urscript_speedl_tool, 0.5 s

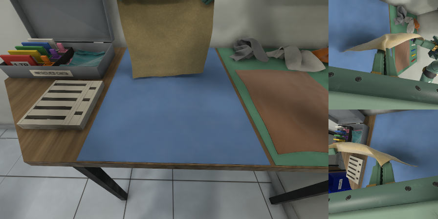R 101 64 409, -59 70 40, 80 44 41, 2. L -102 56 403, 71 63 32, 70 -63 -32, 2. Base. Head 0 49. Camera 296, 0 75 66, 100 0 0

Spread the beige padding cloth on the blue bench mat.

speedl(in_tool([-0.150, 0.009, 0.035, 0.12, -0.38, 0.26]), a=5) # right
rq_move(255) # right
speedl(in_tool([-0.142, -0.034, 0.042, -0.01, -0.25, -0.24]), a=5) # left
rq_move(254) # left
set_base([0.000, 0.000, 0.000])
set_head([0.00, 0.00])
